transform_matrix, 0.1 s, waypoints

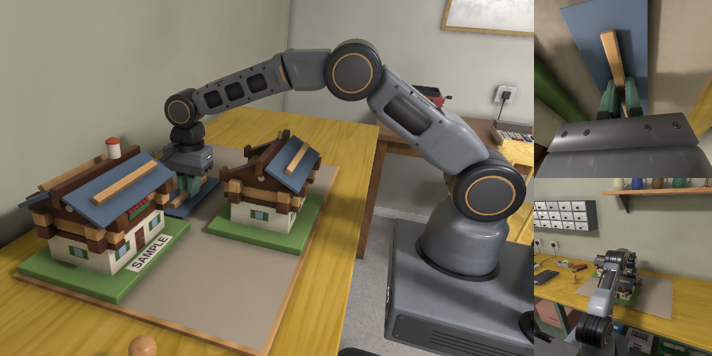R 639 47 885, 0 0 -100, 100 1 0, 11. Base. Camera 254 710 1289, 26 -86 -44, -95 -32 6
matrix: -0.007 1.000 0.004 0.639 1.000 0.007 0.003 0.047 0.003 0.004 -1.000 0.885; gripper: 0.011
base: 0.000 0.000 0.000

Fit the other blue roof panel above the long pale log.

matrix: -0.007 1.000 0.004 0.632 1.000 0.007 0.003 0.047 0.003 0.004 -1.000 0.931; gripper: 0.000
